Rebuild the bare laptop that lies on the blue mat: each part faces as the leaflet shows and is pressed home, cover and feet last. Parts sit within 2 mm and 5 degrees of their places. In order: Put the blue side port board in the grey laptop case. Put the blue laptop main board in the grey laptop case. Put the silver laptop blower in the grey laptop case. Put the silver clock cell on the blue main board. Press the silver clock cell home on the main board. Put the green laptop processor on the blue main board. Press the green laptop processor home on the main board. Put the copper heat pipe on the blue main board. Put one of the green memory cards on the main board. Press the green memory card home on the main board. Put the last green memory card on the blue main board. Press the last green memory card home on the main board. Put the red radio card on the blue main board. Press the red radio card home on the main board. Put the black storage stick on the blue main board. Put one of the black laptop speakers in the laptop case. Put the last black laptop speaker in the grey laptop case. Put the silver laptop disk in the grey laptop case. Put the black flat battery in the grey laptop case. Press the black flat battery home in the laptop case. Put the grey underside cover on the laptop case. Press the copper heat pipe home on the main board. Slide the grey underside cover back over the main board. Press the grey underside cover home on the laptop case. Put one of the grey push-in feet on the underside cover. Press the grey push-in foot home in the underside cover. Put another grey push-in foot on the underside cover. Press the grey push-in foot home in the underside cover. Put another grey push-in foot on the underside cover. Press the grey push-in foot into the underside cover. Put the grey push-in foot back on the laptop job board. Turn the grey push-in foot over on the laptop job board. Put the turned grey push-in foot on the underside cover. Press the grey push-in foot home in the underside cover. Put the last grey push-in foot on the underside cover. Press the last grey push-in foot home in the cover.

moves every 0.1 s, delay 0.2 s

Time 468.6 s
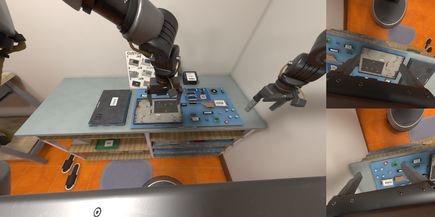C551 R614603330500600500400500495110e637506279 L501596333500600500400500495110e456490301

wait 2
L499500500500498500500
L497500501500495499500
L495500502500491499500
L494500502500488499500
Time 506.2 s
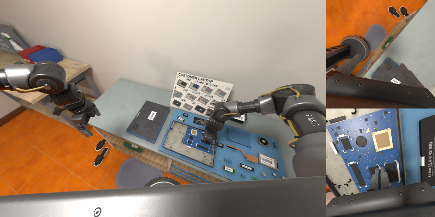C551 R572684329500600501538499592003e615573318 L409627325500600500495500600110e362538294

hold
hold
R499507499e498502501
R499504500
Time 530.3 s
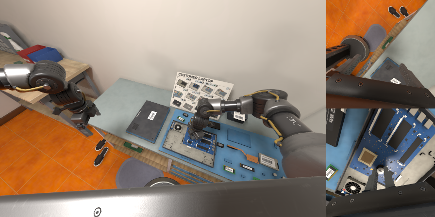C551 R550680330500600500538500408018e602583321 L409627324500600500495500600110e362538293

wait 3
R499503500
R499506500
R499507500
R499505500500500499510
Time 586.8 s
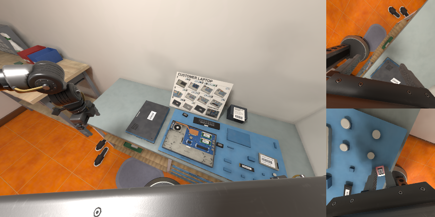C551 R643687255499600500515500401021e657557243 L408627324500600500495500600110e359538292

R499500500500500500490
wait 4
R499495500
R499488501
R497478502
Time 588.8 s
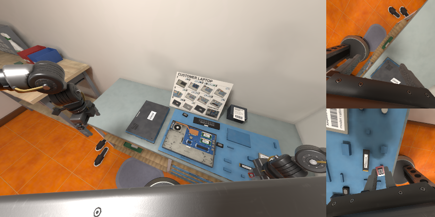C551 R616673273499600500496500400021e656559249 L408627324500600500495500600110e359538292

R443500538500507499500e473531566
R443500538500508500500
R444500537500508500500
R445500536499508500500
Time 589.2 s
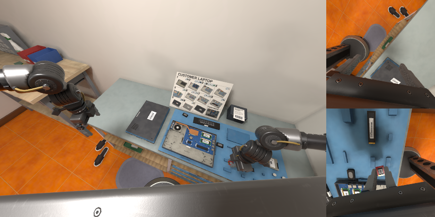C551 R594674288500600500486500401021e648574273 L408627324500600500495500600110e360538292

R445500536500508500500
R446500535500508500500e450503554
R450500532500507499500e450493551
R454500531500507499500e453489544
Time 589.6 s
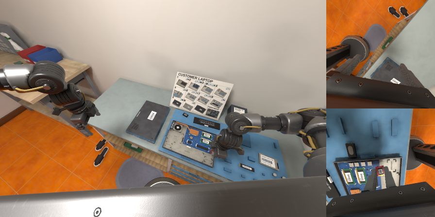C551 R573674303499600500475500403021e631583298 L409627324500600500495500600110e361538292

R459500527500507500500e461495530
R465501523500506500500
R471502518500505500500
R477505515
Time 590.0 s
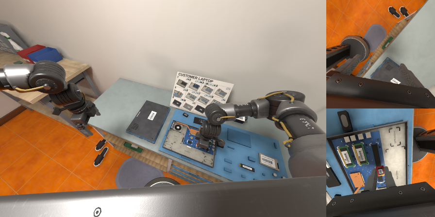C551 R556673315500600500466500406021e612580316 L409627324500600500495500600110e362538292

R482507512500502501500
R487509509
R492510505
R496510502
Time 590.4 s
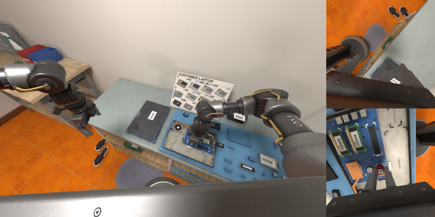C551 R547676321500600499462499408021e603582321 L410627324500600500495500600110e362538293

R498509501
R499507500
R499505500
R499503500
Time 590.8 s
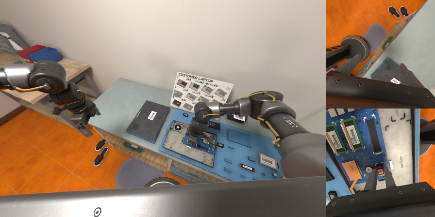C551 R546679322500600500462499408021e600585321 L409627324500600500495500600110e362538293

hold
R499501500
hold
hold
hold
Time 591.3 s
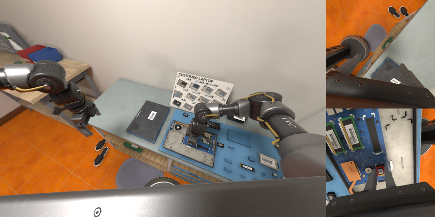C551 R546681322500600500462500408021e600586321 L410627324500600500495500600110e362538293

hold
R499503499
R500505499
R500506499501500499500
R500505500501500499510
R499503500500500500506
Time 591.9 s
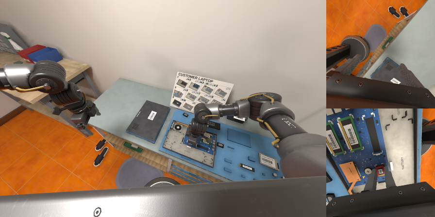C551 R546682321500600500462500408021e600586320 L409627324500600500495500600110e362538293

R499501500
hold
hold
R499497499
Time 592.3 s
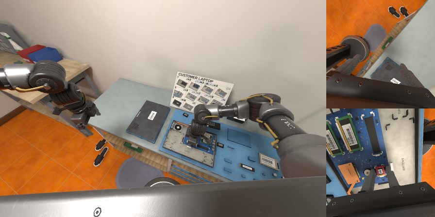C551 R546683322500600500462500408027e600587320 L409627324500600500495500600110e362538293

R499494499
R499494500
R498495501
hold
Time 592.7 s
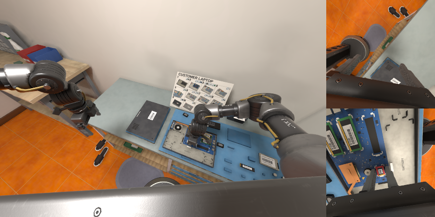C551 R546682321500600500462500408027e600587320 L409627324500600500495500600110e362538293

hold
hold
R500500500500500500473
hold
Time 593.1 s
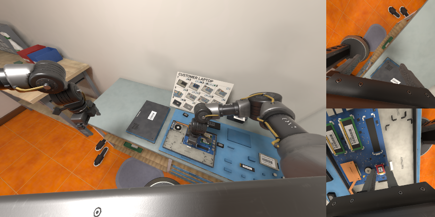C551 R546681321500600500462500408027e600586321 L409627324500600500495500600110e362538293

hold
hold
hold
hold
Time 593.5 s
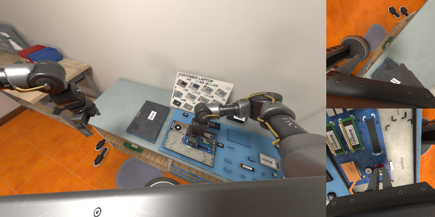C551 R546681322500600500462500408003e600586320 L410627324500600500495500600110e362538293

R498502500
R498505500
R499508500
R499508500
R499507500
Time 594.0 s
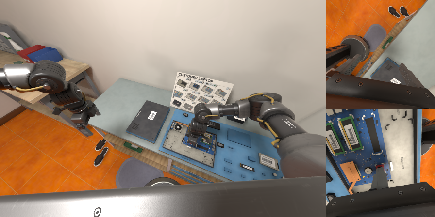C551 R546681322500600500462500408000e600586320 L409627324500600500495500600110e362538293

R499509500
R499510500
hold
hold
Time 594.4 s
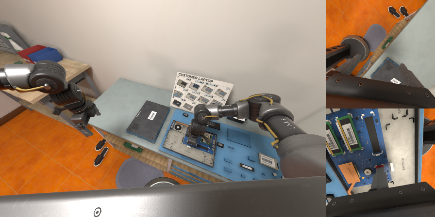C551 R546683322500600500462500408000e600587321 L409627325500600500495500600110e362538294

R500505500
R500499499
R503487498e505489502
R508476496500500500510
R514475493500500500506
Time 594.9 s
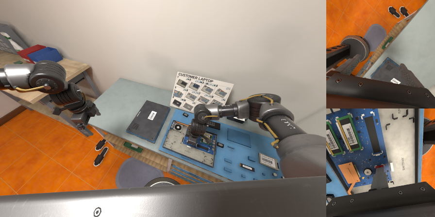C551 R546682322500600500462500408000e600587320 L410627324500600500495500600110e362538293

R519482489500500500509
R526491486
R533497485500500499509
R539501482
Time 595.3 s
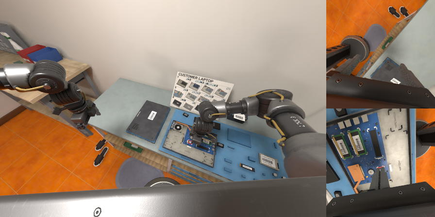C551 R551674319500600500462500408005e606581320 L410627324500600500495500600110e362537293

R545501478500500500505
R551500474
R556500471500500500505e554486452
R560500470
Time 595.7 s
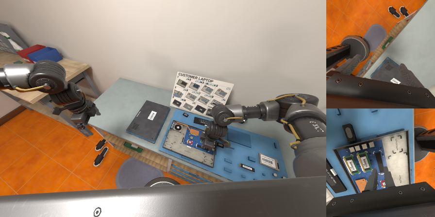C551 R567673311500600500461500408019e621579310 L409627324500600500495500600110e362538293

R561500470500500500506
R560500470
R557499471
R550499474
